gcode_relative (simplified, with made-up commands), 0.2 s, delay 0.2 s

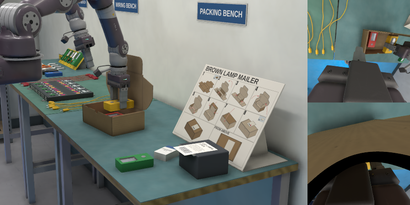R 486 -43 103, -1 0 -100, 3 -100 0, 55. L 491 209 225, 16 -26 -95, -3 -97 26, 0. Base. Camera -366 -1501 546, 56 79 -25, 82 -57 0

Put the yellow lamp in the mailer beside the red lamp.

T1 G91 G1 X2.1 Y-0.3 Z-26.2 A0.0 B0.0 C0.0 S52.8
T2 G91 G1 X0.3 Y-0.1 Z-0.1
